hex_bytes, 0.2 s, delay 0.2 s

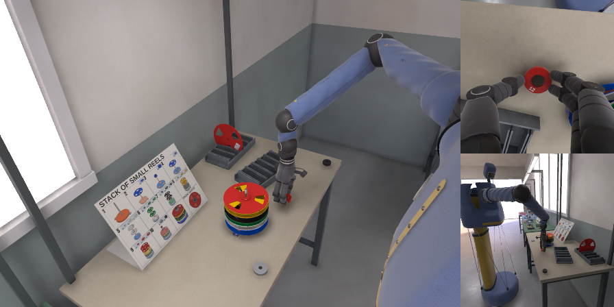R 194 1000 1074, 1 100 -2, -52 -1 -85, 46, tips 0 -36 176, 15 33 178, -15 33 177. Base. Camera 1040, -3 58 81, 100 4 0

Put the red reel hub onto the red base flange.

7F77FF7EE800800800CBA800800800800800800800800800800800800
